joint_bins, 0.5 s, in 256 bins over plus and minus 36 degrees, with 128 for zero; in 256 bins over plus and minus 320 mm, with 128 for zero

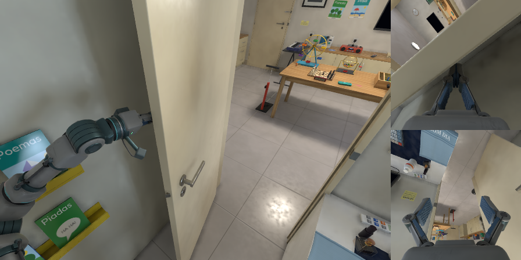R joints 150 70 -98 102 -69 115 -144, 359 -403 1383, 33 0 -95, 0 100 0, 96. L joints 97 67 -59 115 78 -48 79, 545 229 1409, 84 -50 -19, 19 61 -77, 0. Torso joints 422. Base. Head 11 38. Camera 78 17 1738, 77 15 -61, 19 -98 0

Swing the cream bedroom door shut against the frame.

128 129 128 129 128 128 128 255 136 74 117 153 53 89 211 0 128 128 128 128 128 128
